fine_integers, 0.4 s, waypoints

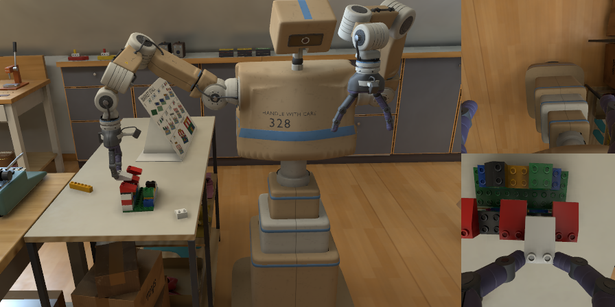R 271 -590 119, 0 0 -100, 100 7 0, 25, tips 0 -20 145, 0 22 146. L 388 128 293, 0 0 -100, 0 -100 0, 126, tips 0 75 146, 0 -74 147. Base. Camera 1483 -204 666, -93 -2 -38, -1 100 -3
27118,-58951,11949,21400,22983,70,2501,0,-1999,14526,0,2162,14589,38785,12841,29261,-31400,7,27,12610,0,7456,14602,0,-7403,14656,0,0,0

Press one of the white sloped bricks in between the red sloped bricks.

26903,-58971,11556,21252,22824,1469,1060,0,173,13596,0,-1231,12993,38752,12858,29281,-31411,5,10,12610,0,7456,14602,0,-7403,14656,-47,3,2
